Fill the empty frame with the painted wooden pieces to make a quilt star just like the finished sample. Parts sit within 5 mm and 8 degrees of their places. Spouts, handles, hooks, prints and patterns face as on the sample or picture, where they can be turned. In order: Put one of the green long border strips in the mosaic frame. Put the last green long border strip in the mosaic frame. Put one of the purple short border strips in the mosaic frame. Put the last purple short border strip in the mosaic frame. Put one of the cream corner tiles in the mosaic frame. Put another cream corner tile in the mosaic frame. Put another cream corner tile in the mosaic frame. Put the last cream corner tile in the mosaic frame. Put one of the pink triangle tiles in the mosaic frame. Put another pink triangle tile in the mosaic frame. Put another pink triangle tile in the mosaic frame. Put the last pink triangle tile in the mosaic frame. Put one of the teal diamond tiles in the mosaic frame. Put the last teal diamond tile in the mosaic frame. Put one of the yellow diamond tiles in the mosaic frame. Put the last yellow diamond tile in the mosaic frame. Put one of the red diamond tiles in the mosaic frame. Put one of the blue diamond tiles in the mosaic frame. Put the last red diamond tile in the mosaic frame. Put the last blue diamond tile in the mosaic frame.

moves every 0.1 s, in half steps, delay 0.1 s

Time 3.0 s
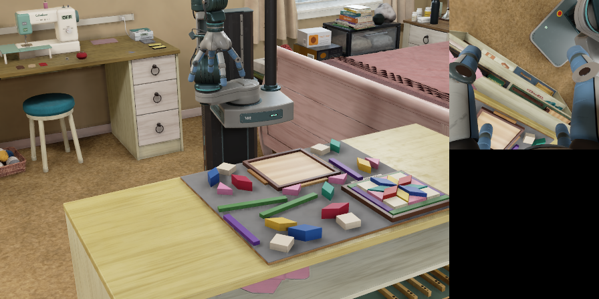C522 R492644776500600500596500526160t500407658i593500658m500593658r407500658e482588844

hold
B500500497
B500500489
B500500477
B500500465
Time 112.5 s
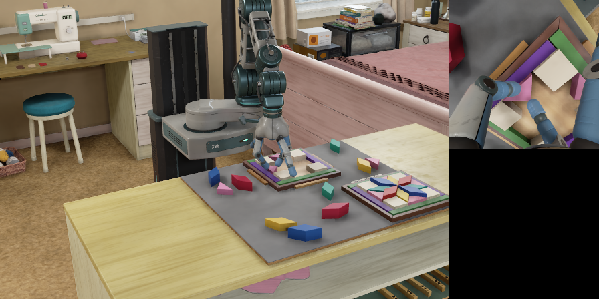C522 R534693691500600500590500544022t500480657i624500638m500521657r376500638e525581745

Rm500499500
hold
R500494500
R500486500
R494478495
R481474486498498500500
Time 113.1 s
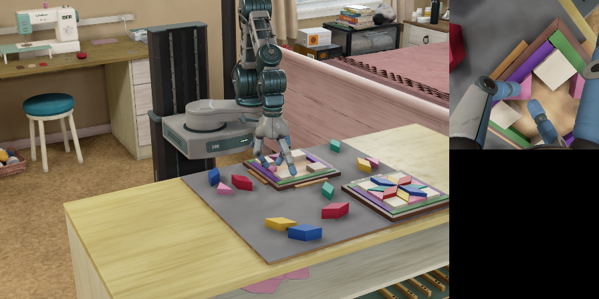C522 R535692691500600500590500544021t500480657i624500638m500520657r376500638e524581746

R457480467500496500500
R430490450500492500500
R410498433500490500500e481512445
R401500424500490500500
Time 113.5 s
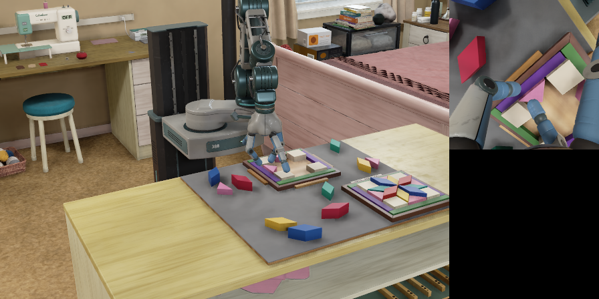C522 R526688684500600500589500547021t500480657i624500638m500520657r376500638e522581743

R399500426500490500500
R397502422500490500500
R408502434500492500500
R430504450498494500500
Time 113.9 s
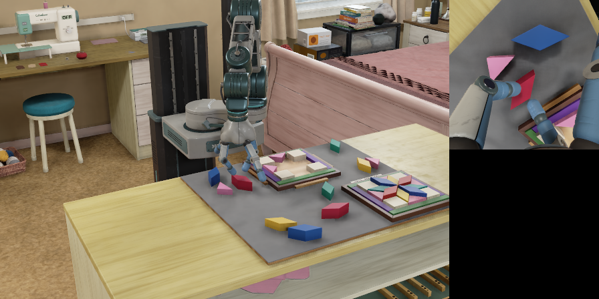C522 R505688668500600501585499553021t500480657i624500638m500520657r376500638e516584728

R455506466498496502500
R479508484
R494506495
R500502500
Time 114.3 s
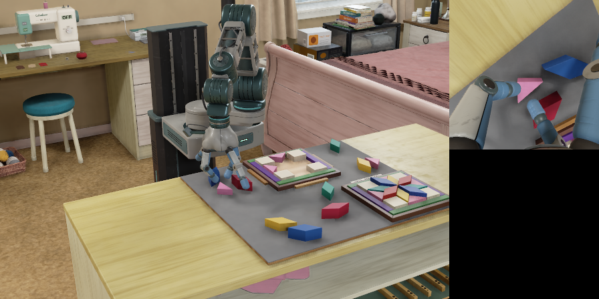C522 R494689660500600501583500556021t500480657i624500638m500520657r376500638e511586719

hold
hold
R502504500
R502508500
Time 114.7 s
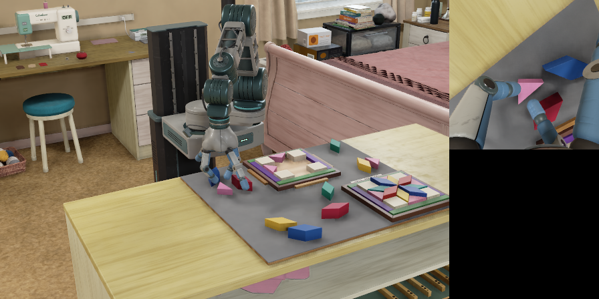C522 R494689660500600500583500556021t500480657i624500638m500520657r376500638e511586719

R502518500
R500524500
R500522500
R500514500
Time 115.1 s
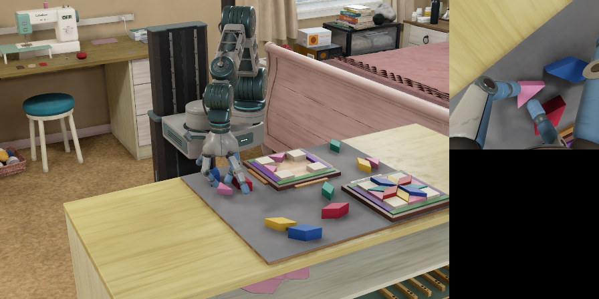C522 R495693660500600500583500556021t500480657i624500638m500520657r376500638e511587718

hold
hold
Rt500504500m500495500
hold
Rt500505500m500495500
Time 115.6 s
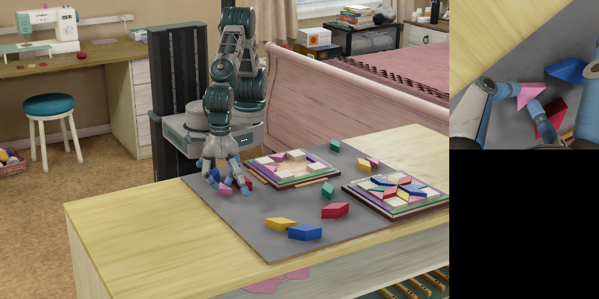C522 R495694660500600500583500556020t500481657i624500638m500520657r376500638e510587717

R500502500t500505500m500494500
Rt500499500m500495500
Rt500503499i499500501m500496498
Rt500506497i497500503m500492495r502500502
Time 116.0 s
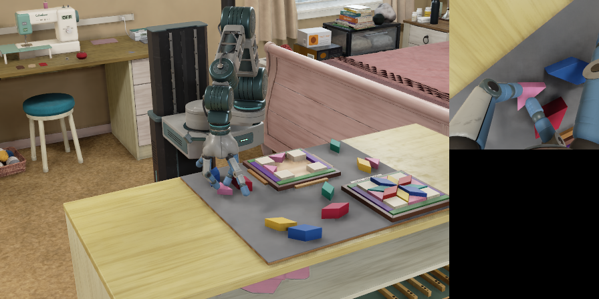C522 R495694660500600500583500556013t500483658i624500638m500515658r376500638e510587717

Rt500510495i493500506m500488493r505500504
Ri493500506r507500506
Ri493500506r507500505
Ri493500505r507500505
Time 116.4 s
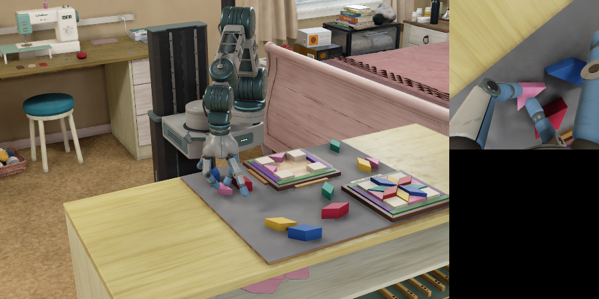C522 R495694660500600500583500556013t500484658i618500643m500516658r381500642e510587717

Ri493500505r507500505
Ri493500505r506500504
Ri493500505r506500504
R500498500t500507496i493500504m500489494r506500504
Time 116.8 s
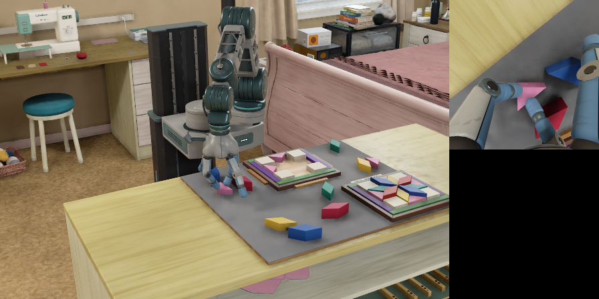C522 R495694660500600500583500556013t500484658i610500649m500516658r389500648e510587717

R500490500t500506497i497500502m500491495r505500503
R500470500m500492496r504500503
R500448500t500505498r503500502
R508446505t500504498i503500498m500493496
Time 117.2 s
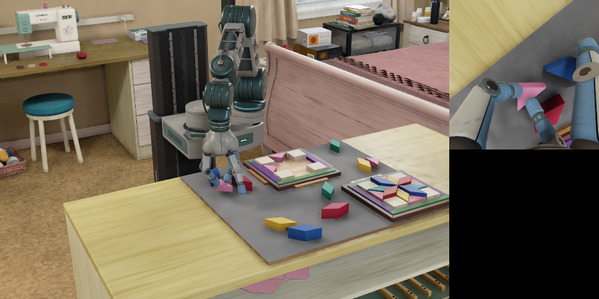C522 R495690660500600500583500556014t500484657i606500652m500516658r395500651e511586718

R523462516i504500497m500493497r500500501
R549480530500502500500i505500497m500494497r498500499
R574492548500504500500i502500498r497500498
R593498558500506500500i501500499r497500498
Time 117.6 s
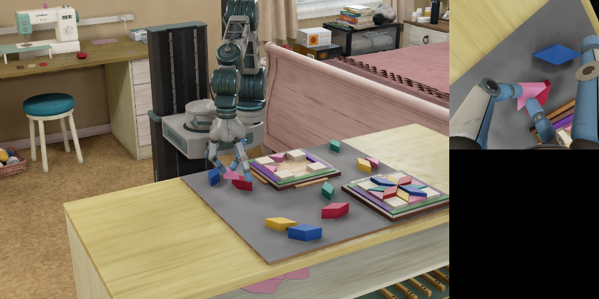C522 R502683665500600500584501555014t500484657i610500649m500517658r394500652e514583726

R602500564502506498500i502500498r497500498
R604500563502506498500t500503499i499500500r497500498
R604500565500506500500
R604500565500506500500i500500501r498500499
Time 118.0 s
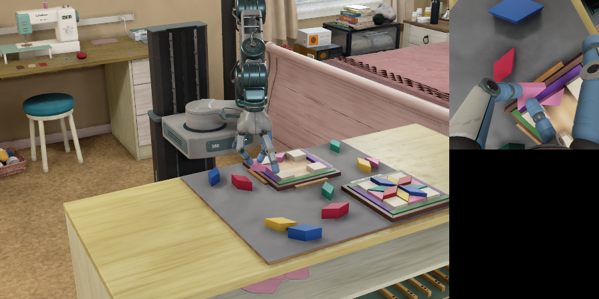C522 R523683678500600500586500551014t500484657i610500649m500516658r391500649e521581739

R604500565502506500500i501500500
R604500565502506498500i501500499m500495498
R604500565i503500498e520504544
R600498564500504500500i505500496
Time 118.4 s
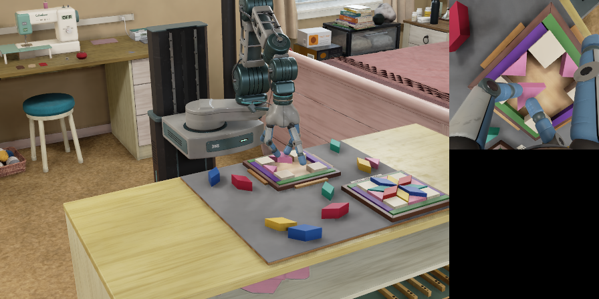C522 R545683692500600500588500547014t500484658i611500649m500516658r389500649e525580750

R593500560500506500500
R576504546
R549512530502502498500
R525516516
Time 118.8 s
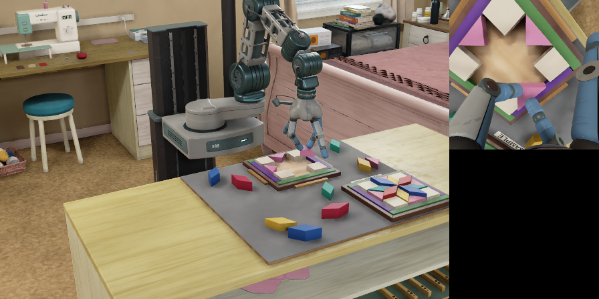C522 R563683704499600500590501544014t500484658i616500645m500516658r389500649e530581756

R508516505
R502510500
hold
hold
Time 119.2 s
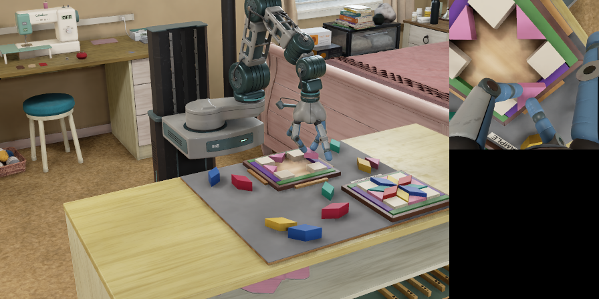C522 R565686705500600500590500544014t500484658i616500645m500516658r389500649e531582755

R498500498
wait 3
R500500500
R500502500
R500508500
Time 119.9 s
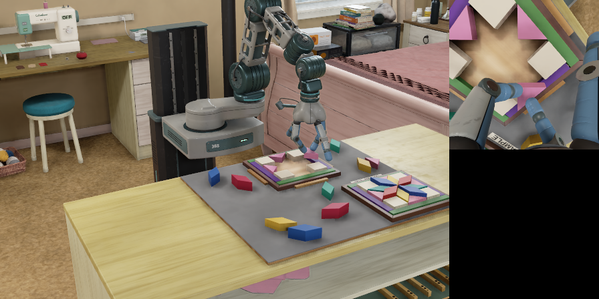C522 R565686705500600500590500544014t500484658i616500645m500516658r389500649e531582755

R500514500
R500520500
R498524500
R498522500
